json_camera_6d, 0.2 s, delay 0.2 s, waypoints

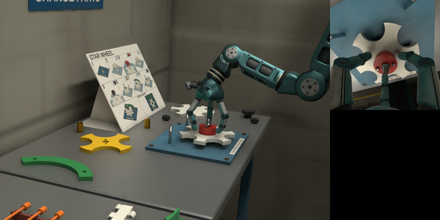R 141 52 1439, -5 96 26, 95 -4 32, 72, tips 0 -44 152, 38 22 152, -38 22 152. Base. Camera 485, 5 -96 -26
{"arm": {"position": [0.141, 0.052, 1.439], "rotation": [-0.320, -0.264, 0.910, 0.946, -0.039, 0.321], "gripper": 0.072, "thumb": [0.000, -0.044, 0.152], "index": [0.038, 0.022, 0.152], "middle": [-0.038, 0.022, 0.152]}, "base": [0.000, 0.000, 0.000]}

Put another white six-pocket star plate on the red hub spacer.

{"arm": {"position": [0.142, 0.032, 1.434], "rotation": [-0.326, -0.266, 0.907, 0.944, -0.042, 0.327], "gripper": 0.091, "thumb": [0.000, -0.056, 0.152], "index": [0.048, 0.028, 0.152], "middle": [-0.048, 0.028, 0.152]}, "base": [0.000, 0.000, 0.000]}
